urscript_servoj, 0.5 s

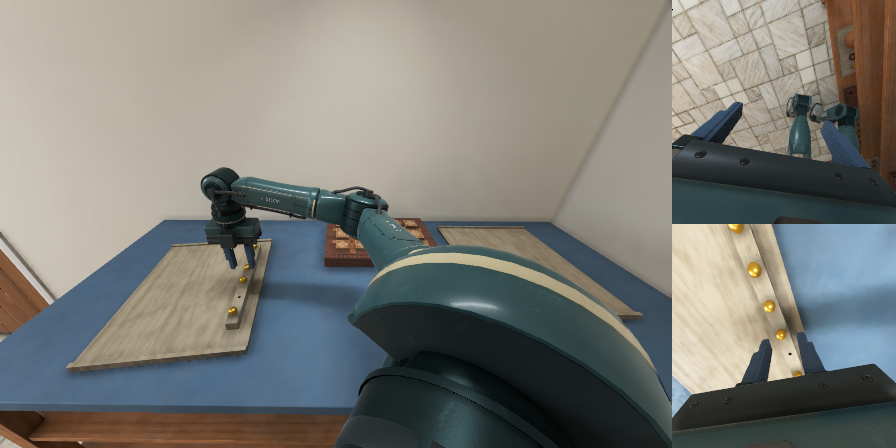R joints 77 51 -68 81 -100 100 85, 527 -337 91, -1 0 -100, -84 -53 1, 36. L joints 89 77 -74 137 101 -101 61, 300 280 148, 1 1 -100, 0 -100 -1, 110. Torso joints 298. Base. Head -57 30. Camera 78 -76 472, 47 -73 -50, -84 -54 0
servoj([1.3357, 0.8824, -1.1875, 1.4103, -1.7532, 1.7501, 1.4899]) # right
rq_move(172) # right
servoj([1.5574, 1.3426, -1.2904, 2.3930, 1.7552, -1.7556, 1.0663]) # left
rq_move(0) # left
set_torso([0.298])
set_base([0.000, 0.000, 0.0000])
set_head([-0.9986, 0.5215])

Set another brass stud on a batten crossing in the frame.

servoj([1.3297, 0.8643, -1.1911, 1.4008, -1.7610, 1.7375, 1.4973]) # right
set_head([-0.9957, 0.5203])
